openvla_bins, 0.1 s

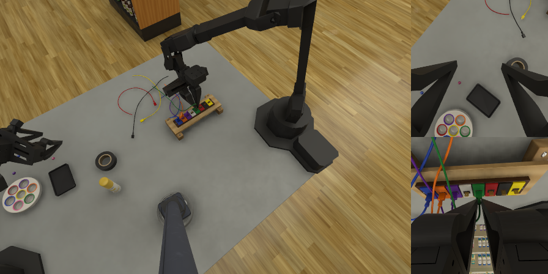R -31 -106 698, 34 76 55, 79 -55 27, 5. L -438 8 576, 19 -11 98, 93 34 -14, 66. Camera 647, 0 -44 -90

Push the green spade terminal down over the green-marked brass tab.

128 128 128 128 128 128 14 128 128 128 128 128 128 255
